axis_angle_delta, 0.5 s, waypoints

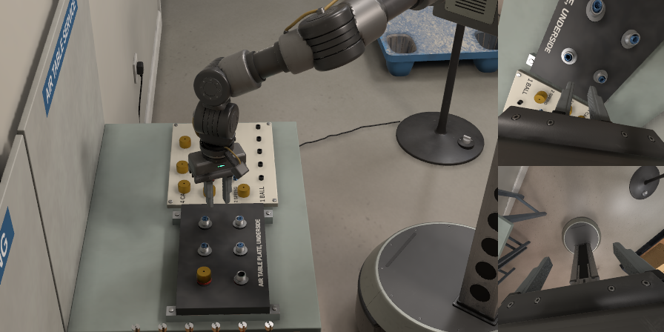R 309 -65 1236, 0 0 -100, 0 -100 0, 110. L 293 763 939, 0 1 -100, 52 85 1, 26. Camera -546 1775 2088, 47 -62 -63, -80 -60 1

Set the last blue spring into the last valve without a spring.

right position: 0.1 0.0 0.0; rotation: 0.55 0.06 -0.83 0.1
left position: 5.9 -13.0 -1.3; rotation: -1.00 0.05 0.01 0.4
